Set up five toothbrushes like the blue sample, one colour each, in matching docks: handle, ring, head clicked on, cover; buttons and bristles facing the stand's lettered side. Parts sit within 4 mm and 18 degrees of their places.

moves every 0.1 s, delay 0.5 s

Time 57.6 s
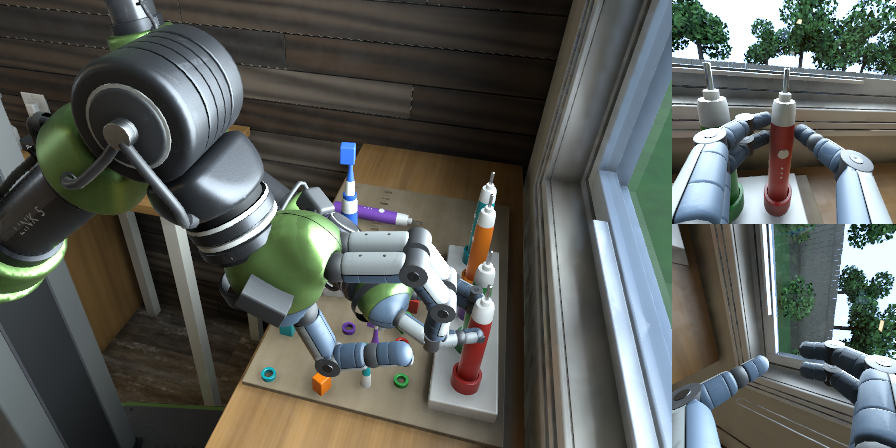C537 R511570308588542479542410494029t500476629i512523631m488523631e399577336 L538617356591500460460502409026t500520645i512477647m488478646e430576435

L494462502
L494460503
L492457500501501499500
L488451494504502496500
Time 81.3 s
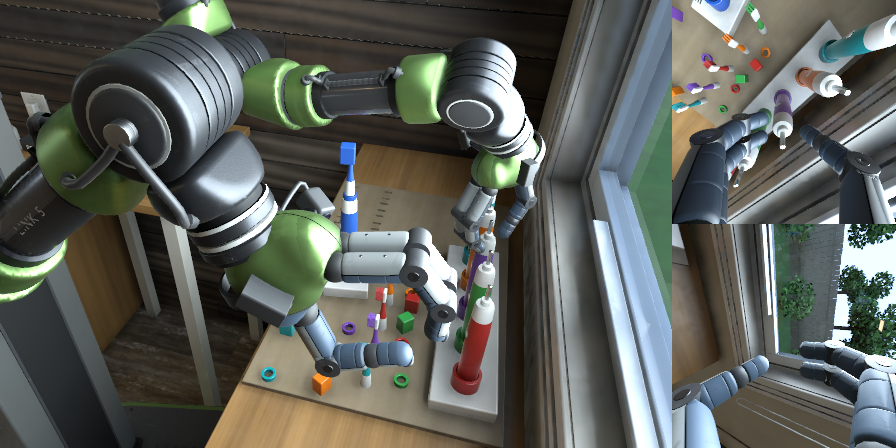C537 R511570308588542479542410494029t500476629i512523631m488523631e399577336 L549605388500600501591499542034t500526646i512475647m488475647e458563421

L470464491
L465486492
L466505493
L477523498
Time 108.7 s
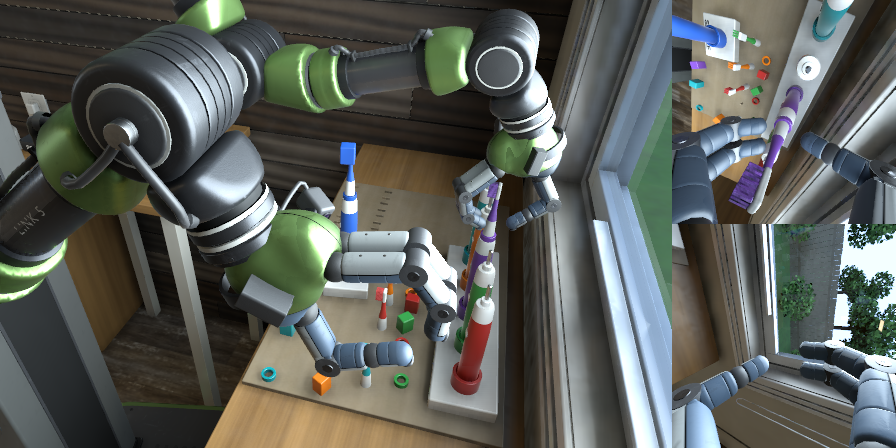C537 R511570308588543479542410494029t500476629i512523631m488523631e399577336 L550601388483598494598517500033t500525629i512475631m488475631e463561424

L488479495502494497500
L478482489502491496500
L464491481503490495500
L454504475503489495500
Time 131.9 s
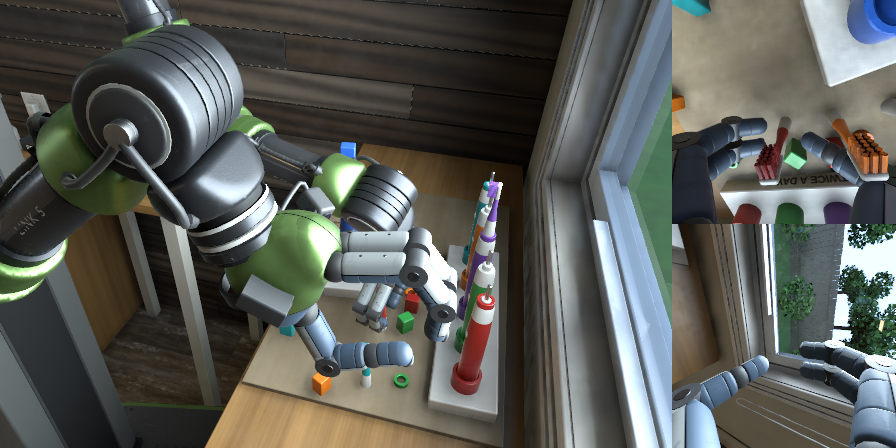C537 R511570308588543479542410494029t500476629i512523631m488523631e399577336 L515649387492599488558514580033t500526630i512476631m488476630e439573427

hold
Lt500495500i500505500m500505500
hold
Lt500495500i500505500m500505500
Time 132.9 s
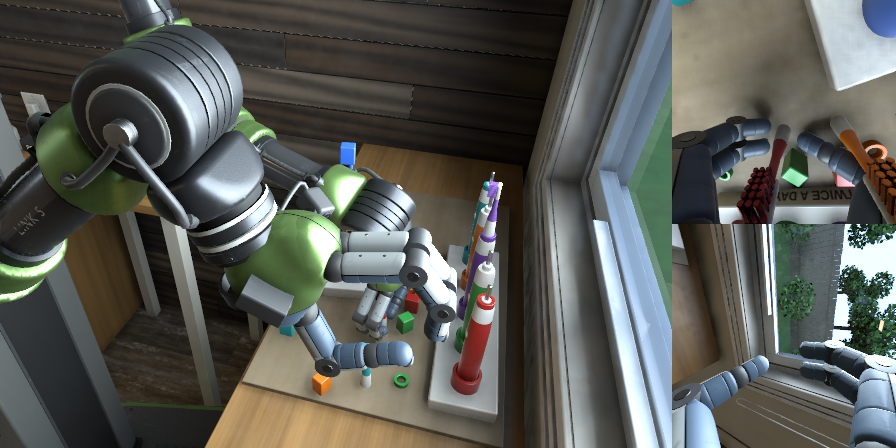C537 R511570308588543479542410494029t500476629i512523631m488523631e399577336 L515652386492599488558514580023t500521629i512480631m488480630e440572426

Lt500495500i500505500m500505500
Lt500495500i500505500m500505500
Lt500501500i500500499m500505500
Lt500498498i500502498m500501499
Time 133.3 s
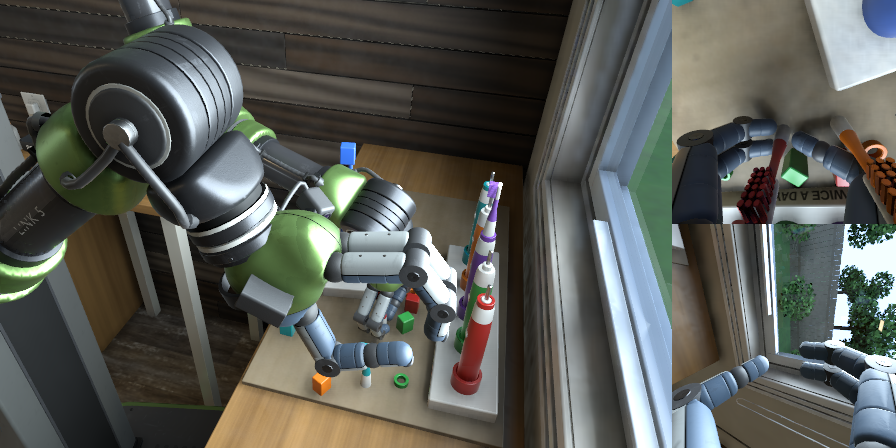C537 R511570308588543479542410494029t500476629i512523631m488523631e399577336 L515652386492599488558514580010t500514629i512487631m488487631e440572426

Lt500493495i500506496m500503497
Lt500491495i500507497m500504497
hold
L499495500i500507497
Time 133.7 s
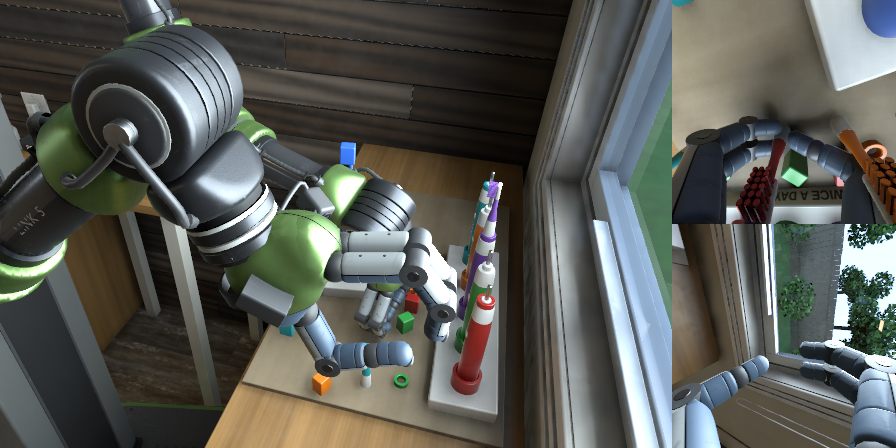C537 R511570308588542479542410494029t500476629i512523631m488523631e399577336 L515651386492599488558514580003t500511630i512489632m488491631e440572426

L499488500t500493496i500508496
L499478500t500492495i500509495
L499469500m500503498
L501458498t500492495i500510494
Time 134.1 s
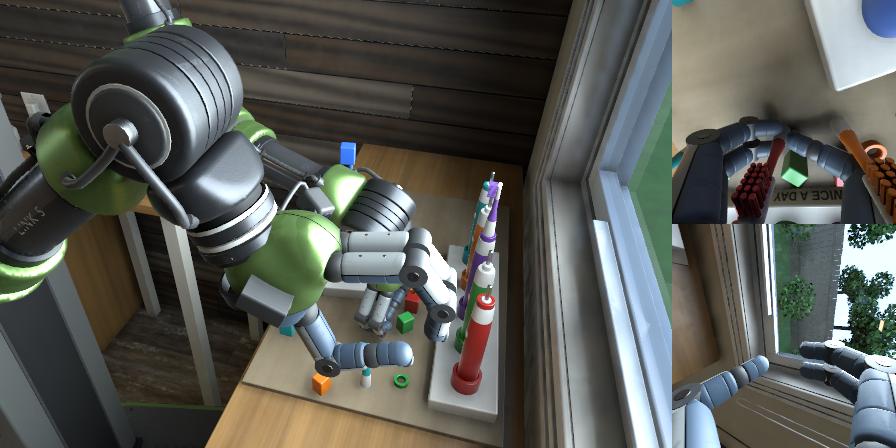C537 R511570308588543479542410494029t500476629i512523631m488523631e399577336 L515652387492599488558514580001t500509629i512490631m488493629e440572426

L503448496t500491495i500511494m500504498
L506439491499500501500
L510434487
L513433483498500502500
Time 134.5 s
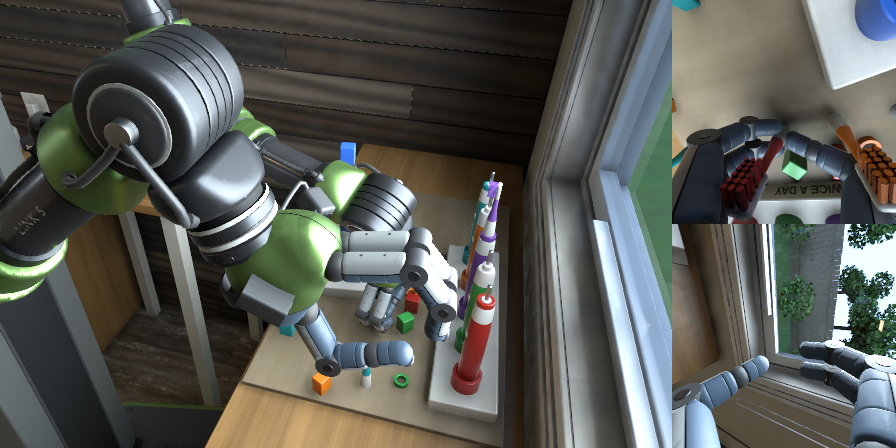C537 R511570308588542479542410494029t500476629i512523631m488523631e399577336 L515647386492599488558514580000t500508628i512490631m488494629e439573427

L516433479
L519435476498499502500
L522438472498499502500t500492495i500512493m500503499
L527444468498499502500
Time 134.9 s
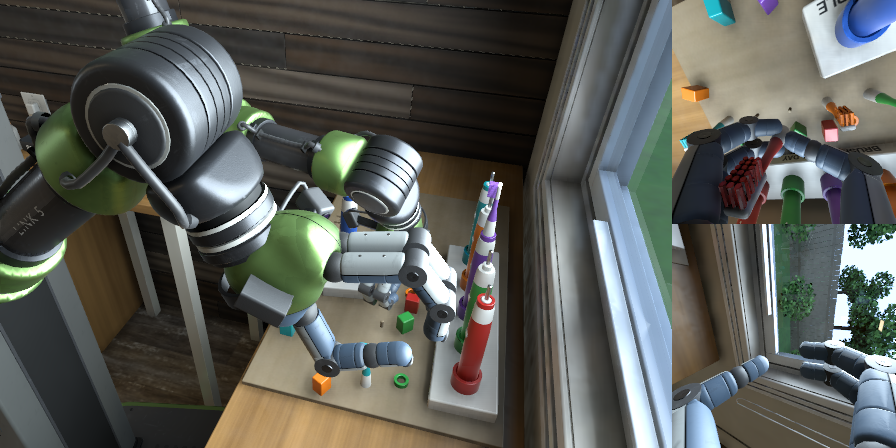C537 R511570308588542479542410494029t500476629i512523631m488523631e399577336 L516631385492599488558515580000t500508628i512490631m488494629e440572426

L531451462498500502500
L535463459498500502500
L536480458498500502500
L531497464498500501500
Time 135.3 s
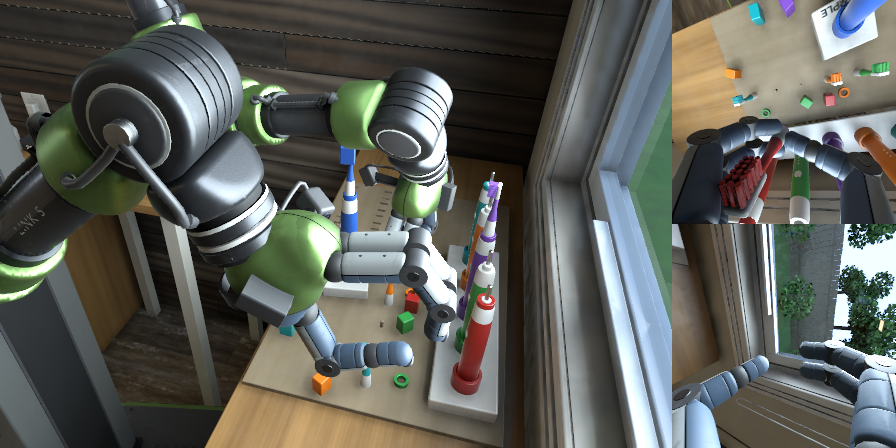C537 R511570308588542479542410494029t500476629i512523631m488523631e399577336 L522610378491599486557517580000t500508628i512489631m488495629e449567419

L524512473
L514516484i500512492
L506512493
hold
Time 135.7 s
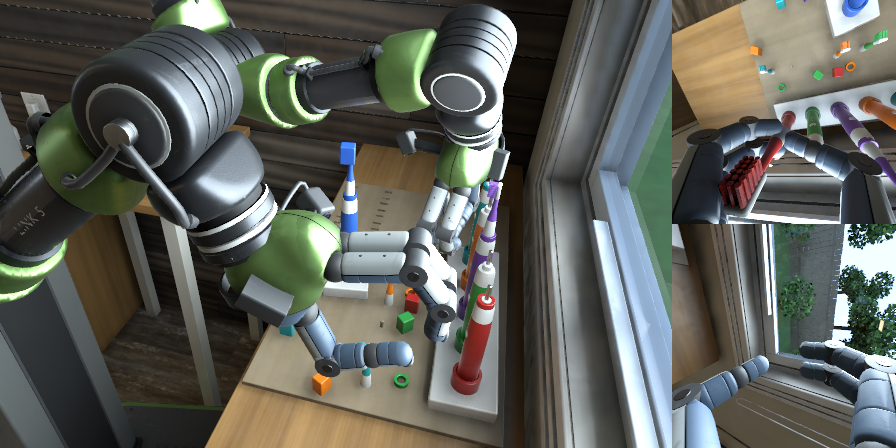C537 R511570308588543479542410494029t500476629i512523631m488523631e399577336 L532595365488598484556520580000t500508628i512490631m488495629e462556409

hold
hold
hold
L500500501500498502500
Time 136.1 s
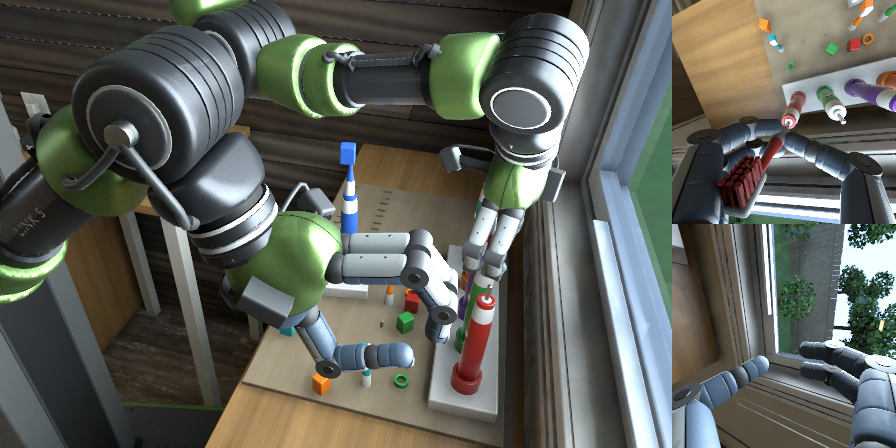C537 R511570308588543479542410494029t500476629i512523631m488523631e399577336 L540598356487598483556522580000t500508628i512490631m488495629e468549404

L501501502500497504500t500493496i500513491m500502500
L501502502500495506500
L501503502500495506500
L500505502t500496498i500510493m500498501
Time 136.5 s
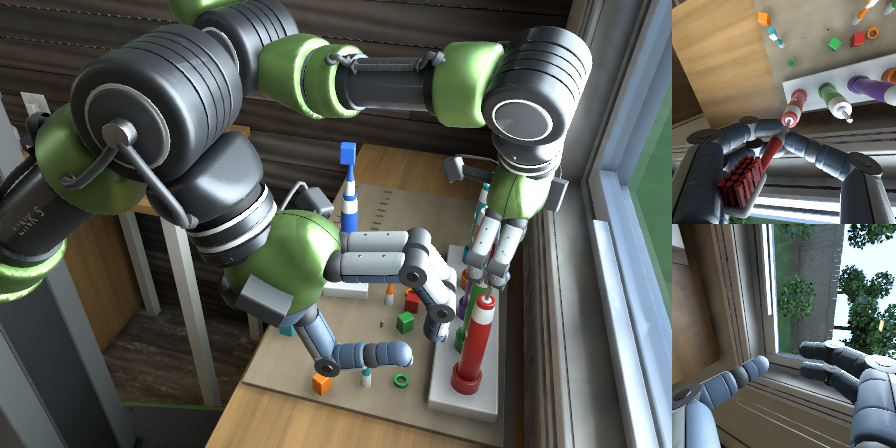C537 R511570308588543479542410494029t500476629i512523631m488523631e399577336 L540599356488598482556522580000t500508628i512490631m488495629e468549404

L500507502
L499509501i500511492
L499510501m500499501
L499510501
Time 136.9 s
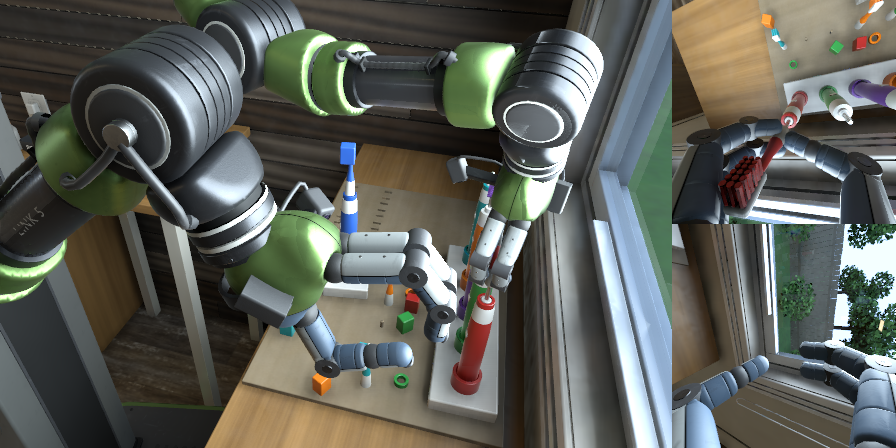C537 R511570308588543479542410494029t500476629i512523631m488523631e399577336 L540600356483597482551524582000t500508628i512490631m488495629e471546403

L499510501
L498512502t500494497m500500501
L499513501t500493497i500512492
L499513501t500492496i500513491m500501500
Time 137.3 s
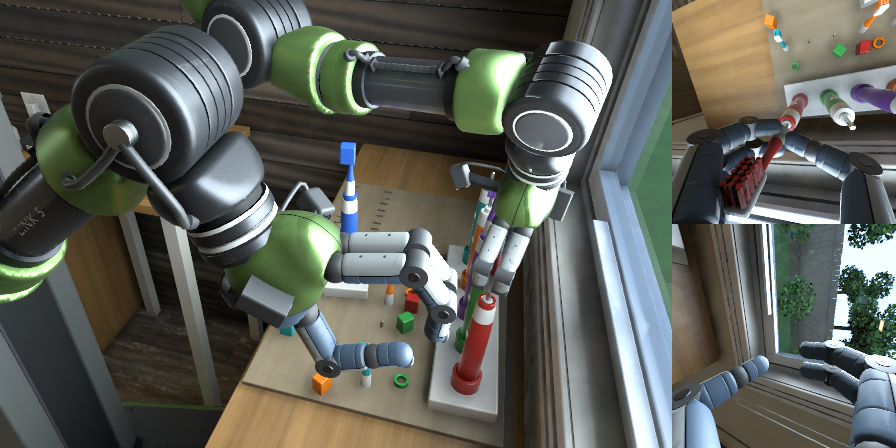C537 R511570308588542479542410494029t500476629i512523631m488523631e399577336 L541603356482597482550525583000t500508628i512490631m488494629e472545403

L498516502500500501500m500501501
L497519502t500493497
L497520502500500501500t500492495i500511496m500504498
L498516501
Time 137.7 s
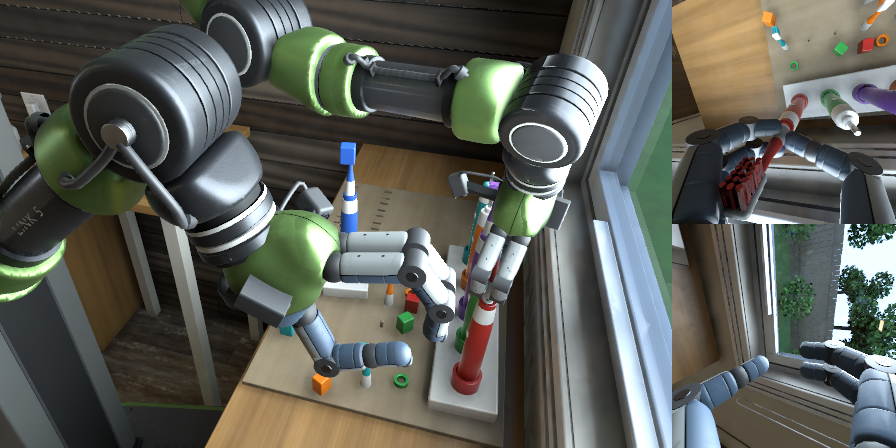C537 R511570308588542479542410494029t500476629i512523631m488523631e399577336 L541605356482597481550525583000t500508628i512489630m488495629e472545403

L498514501
L497508501
L497502500
L497497500
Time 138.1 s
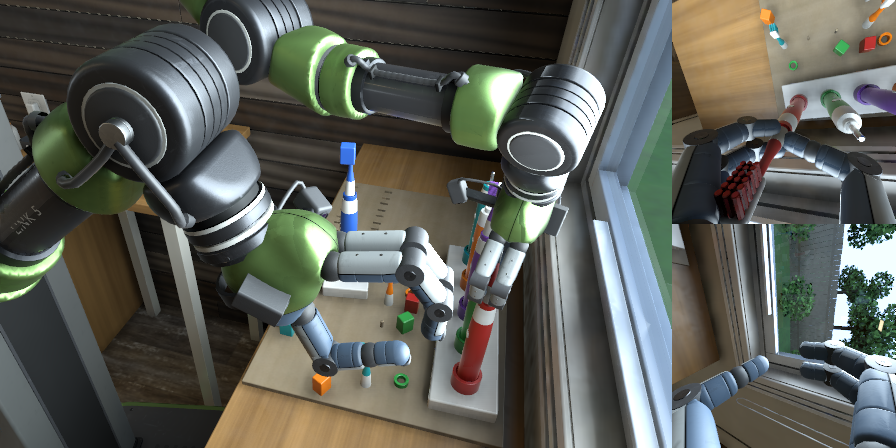C537 R511569308588542479542409494029t500476629i512523631m488523631e399577336 L541607356482597481550526583000t500507627i512488630m488495628e473544402

L498493500
hold
hold
L498495501t500496498i500509495m500501500
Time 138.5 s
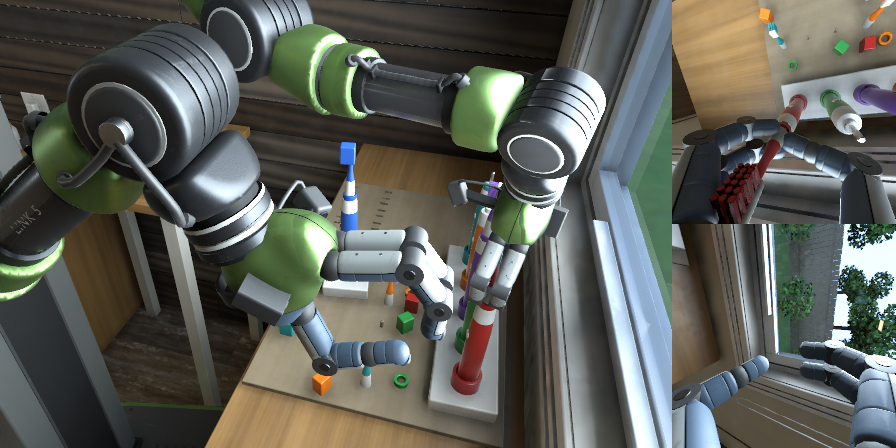C537 R511570308588542479542410494029t500476629i512523631m488523631e399577336 L541607356482597482550525583000t500506626i512488631m488495627e473544402

hold
hold
L499499501i500508495
hold
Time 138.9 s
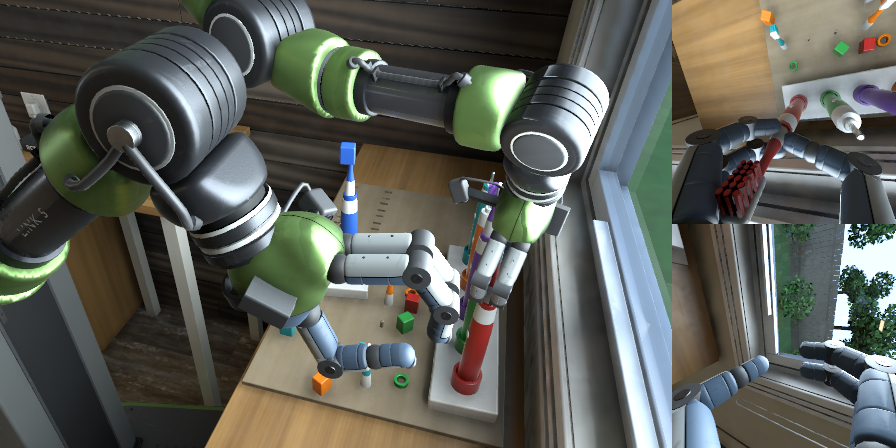C537 R511570308588543479542410494029t500476629i512523631m488523631e399577336 L541606356481596482550525583000t500507627i512489632m488496628e472545403

L499501501
L499503501
L498504501
hold
